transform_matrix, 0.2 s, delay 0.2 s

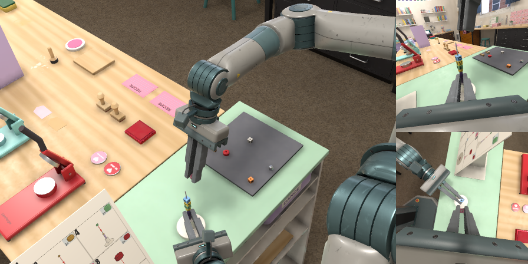R 505 201 998, 0 31 -95, 100 -1 0, 12. L 498 240 867, 81 -48 -34, -51 -86 -1, 9. Base. Camera -4 624 1833, 52 -46 -72, -73 -68 -8
right matrix: 0.010 1.000 0.000 0.505 0.950 -0.010 0.311 0.201 0.311 -0.003 -0.950 0.998; gripper: 0.012
left matrix: 0.289 -0.511 0.810 0.498 -0.183 -0.860 -0.477 0.240 0.940 -0.010 -0.341 0.867; gripper: 0.009
base: 0.000 0.000 0.000

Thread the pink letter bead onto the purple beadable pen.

right matrix: 0.008 1.000 0.006 0.503 0.949 -0.010 0.315 0.237 0.315 0.003 -0.949 0.991; gripper: 0.000
left matrix: 0.292 -0.510 0.809 0.498 -0.187 -0.860 -0.475 0.240 0.938 -0.013 -0.347 0.866; gripper: 0.000
